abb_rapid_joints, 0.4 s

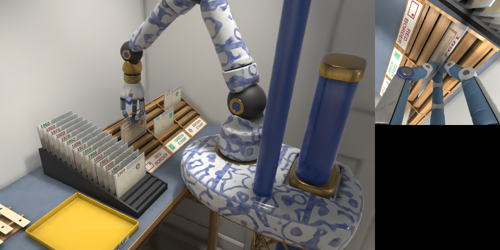R joints 13 24 16 114 -10 41 9, 480 3 166, 3 0 -100, 100 1 3, 0, tips 0 -9 147, 6 4 146, -6 4 146. Torso joints 580. Base. Camera -192 815 704, 42 -77 -47, -87 -49 3
MoveAbsJ [12.7,24.3,15.7,114.4,-9.9,40.8,8.7], vmax, fine, tool0;
g_MoveTo 0.0;
Set_thumb [0.0,-8.9,146.7];
Set_index [5.8,4.4,146.2];
Set_middle [-6.2,4.4,145.9];
Set_torso [579.6];
Set_base [0.0,0.0,0.0];

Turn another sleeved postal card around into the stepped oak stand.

MoveAbsJ [13.1,22.6,14.7,122.9,-11.2,25.1,9.4], vmax, fine, tool0;
Set_thumb [0.0,1.6,141.3];
Set_index [-4.0,-2.6,139.4];
Set_middle [3.2,-2.2,139.9];
Set_base [0.0,0.2,0.0];
